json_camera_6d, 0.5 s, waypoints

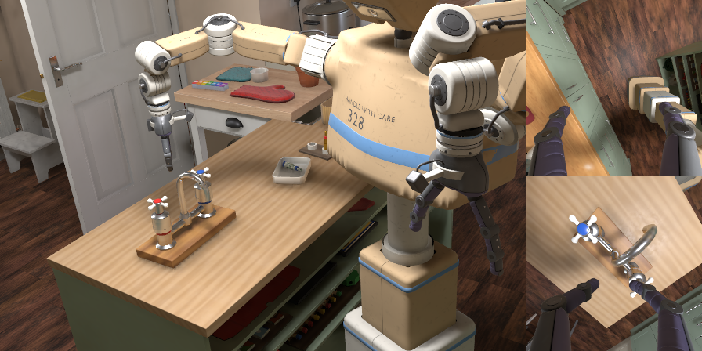R -264 -39 1817, 10 89 45, 17 43 -89, 43, tips 0 -30 146, 0 30 146. L 273 96 924, 8 89 44, -55 -33 77, 126, tips 0 75 146, 0 -74 147. Base. Camera 1015, -10 -89 -45
{"right": {"position": [-0.264, -0.039, 1.817], "rotation": [0.981, -0.166, 0.105, 0.168, 0.433, -0.886], "gripper": 0.043, "thumb": [0.000, -0.030, 0.146], "index": [0.000, 0.030, 0.146]}, "left": {"position": [0.273, 0.096, 0.924], "rotation": [-0.830, 0.306, -0.467, -0.552, -0.326, 0.768], "gripper": 0.126, "thumb": [0.000, 0.075, 0.146], "index": [0.000, -0.074, 0.147]}, "base": [0.000, 0.000, 0.000]}

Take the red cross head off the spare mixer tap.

{"right": {"position": [-0.264, -0.039, 1.815], "rotation": [0.981, -0.165, 0.105, 0.168, 0.434, -0.885], "gripper": 0.044, "thumb": [0.000, -0.030, 0.146], "index": [0.000, 0.031, 0.146]}, "left": {"position": [0.273, 0.098, 0.923], "rotation": [-0.830, 0.307, -0.466, -0.552, -0.327, 0.767], "gripper": 0.126, "thumb": [0.000, 0.075, 0.146], "index": [0.000, -0.074, 0.147]}, "base": [0.054, 0.030, 0.048]}
